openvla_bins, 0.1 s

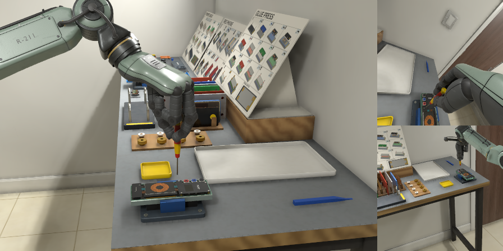R -26 11 753, 12 93 34, 92 2 -40, 1, tips 21 45 148, 31 66 151, 8 63 149, -14 50 69. Base. Camera 425, 0 -94 -35

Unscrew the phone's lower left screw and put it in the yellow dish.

129 128 128 128 154 138 0 128 128 128 128 128 128 128 128 128 128 128 128 128 128 128
